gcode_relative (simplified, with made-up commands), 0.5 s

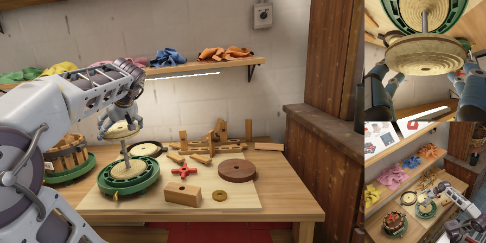R 620 84 234, 53 45 -72, -64 76 0, 126, tips 20 -70 146, 18 72 146, -18 56 148, -18 -54 148. Base. Camera -54 -240 458, 94 14 -31, 11 -99 -11

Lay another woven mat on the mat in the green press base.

G91 G1 X0.1 Y0.2 Z-8.4 A0.0 B0.0 C0.0 S111.1
M100 (index) 1.0 0.0 0.0
